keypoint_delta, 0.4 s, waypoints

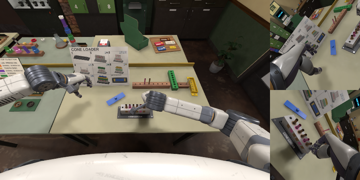R 81 598 308, 24 97 -3, -34 11 93, 0, tips 14 43 124, 24 48 125, 6 51 125, -10 42 60, -22 40 55. L -267 491 342, 0 100 0, -41 0 -91, 59, tips 15 -9 124, 24 -84 126, 6 -84 125, -10 -40 66, -22 -39 60. Base. Head 0 55. Camera 707, 0 82 57, 100 0 0

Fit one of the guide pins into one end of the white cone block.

R500491501509497473490503525t501483501i501521501m500519500r500499505l501499504 L500500500499500496502500504t500500500i500500500m500500500r500500499l500500500 B500500500 E500500
